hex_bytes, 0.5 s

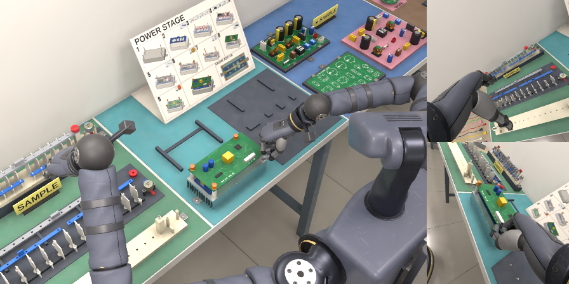R 177 1255 1041, -5 99 -11, -99 -4 11, 0, tips 35 65 102, 21 42 64, 5 39 63, -10 37 59, -22 37 55. L -285 979 737, 0 100 0, 77 0 -64, 96, tips 15 12 123, 21 -106 124, 4 -106 125, -13 -107 122, -28 -104 102. Base. Camera 1333, 1 75 66, 100 -1 0

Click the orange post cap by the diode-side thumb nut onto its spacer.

83A80669C800800800FFF8008008008008008007FF81281A800800800800800800800800800800800800000800800800800800800800800800800800800800800800800800800
